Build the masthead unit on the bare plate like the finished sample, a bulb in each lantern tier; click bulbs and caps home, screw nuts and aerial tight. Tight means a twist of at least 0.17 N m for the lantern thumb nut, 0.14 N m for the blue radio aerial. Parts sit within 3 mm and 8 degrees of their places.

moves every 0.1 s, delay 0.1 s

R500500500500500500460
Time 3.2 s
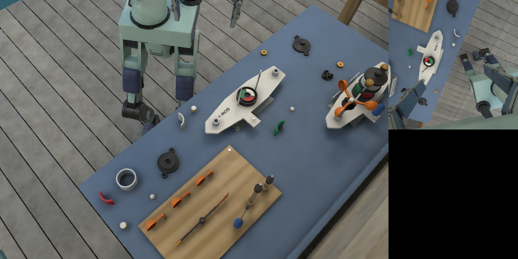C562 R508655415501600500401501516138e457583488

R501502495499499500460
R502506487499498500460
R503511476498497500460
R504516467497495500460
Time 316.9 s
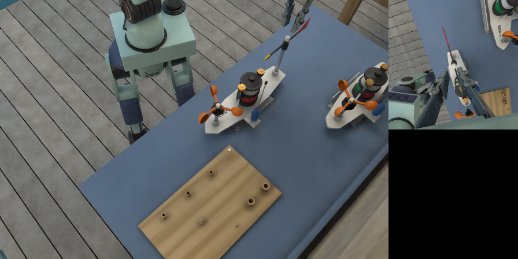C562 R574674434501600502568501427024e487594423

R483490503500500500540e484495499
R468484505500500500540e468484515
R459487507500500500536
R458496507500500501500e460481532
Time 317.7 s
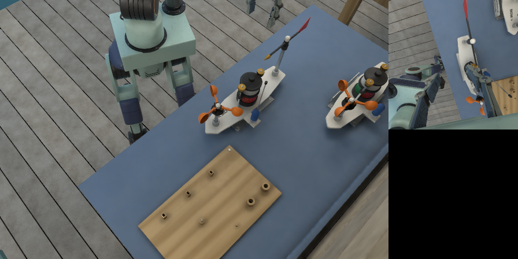C562 R549669439502600502568500427070e462586432

R491502502
hold
hold
hold
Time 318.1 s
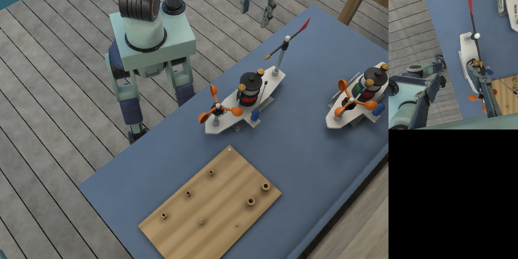C562 R547669440501600502568501427070e460586431

hold
hold
hold
hold
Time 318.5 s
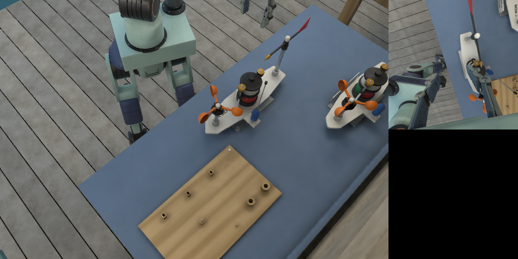C562 R547669439501600502568501427070e460586431

hold
hold
hold
hold
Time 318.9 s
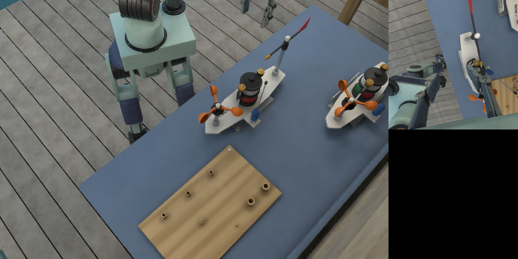C562 R547669439501600502568501427070e460586431

done
